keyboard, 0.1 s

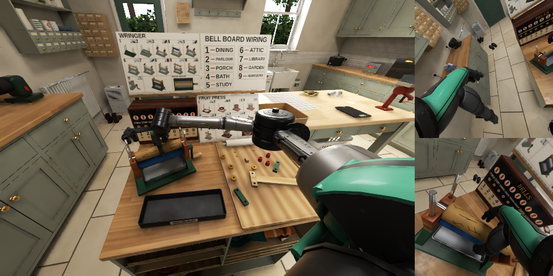R -211 414 476, -1 100 0, -51 0 86, 68, tips 15 6 124, 23 89 125, 7 89 125, -10 40 66, -21 39 59. L -494 67 101, 0 100 0, 49 0 -87, 96, tips 15 12 123, 21 -106 124, 4 -106 125, -13 -107 122, -28 -104 102. Base. Head -29 35. Camera 572, 1 59 81, 100 -1 0

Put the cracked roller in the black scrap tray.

R> x9 index 0 -2 0 middle 1 -2 0
